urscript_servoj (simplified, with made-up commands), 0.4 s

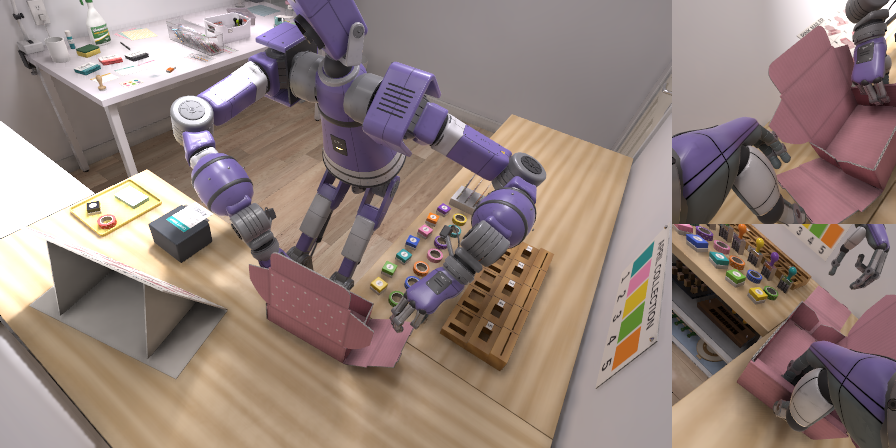R joints 109 8 -110 83 100 -40 -30, 434 123 35, 2 -11 -99, -14 98 -12, 4, tips 16 40 122, 23 59 124, 10 58 123, -11 44 56. L joints -24 63 49 115 89 -49 -22, 395 425 147, 16 -7 -99, -92 35 -17, 55, tips 15 -7 124, 24 -76 126, 6 -77 125, -10 -40 67. Torso joints 422. Base. Camera 890 503 838, -63 -36 -69, -56 82 9
right: servoj([1.9020, 0.1374, -1.9268, 1.4519, 1.7445, -0.7020, -0.5244])
right: rq_move(245)
right: set_thumb([0.016, 0.040, 0.122])
right: set_index([0.023, 0.059, 0.124])
right: set_middle([0.010, 0.058, 0.123])
right: set_ring([-0.011, 0.044, 0.056])
left: servoj([-0.4121, 1.0971, 0.8618, 2.0141, 1.5608, -0.8575, -0.3904])
left: rq_move(109)
left: set_thumb([0.015, -0.007, 0.124])
left: set_index([0.024, -0.076, 0.126])
left: set_middle([0.006, -0.077, 0.125])
left: set_ring([-0.010, -0.040, 0.067])
set_torso([0.422])
set_base([0.000, 0.000, 0.0000])

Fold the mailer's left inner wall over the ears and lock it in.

right: servoj([1.8979, 0.1331, -1.9293, 1.4446, 1.7437, -0.7032, -0.5289])
right: rq_move(255)
right: set_thumb([0.020, 0.074, 0.102])
right: set_index([0.021, 0.043, 0.117])
right: set_middle([0.005, 0.043, 0.115])
left: servoj([-0.2324, 1.1646, 0.6930, 1.6163, 1.9838, -1.0403, -1.0812])
left: rq_move(137)
left: set_thumb([0.015, -0.016, 0.124])
left: set_index([0.023, -0.075, 0.126])
left: set_middle([0.006, -0.076, 0.125])
left: set_ring([-0.010, -0.040, 0.066])
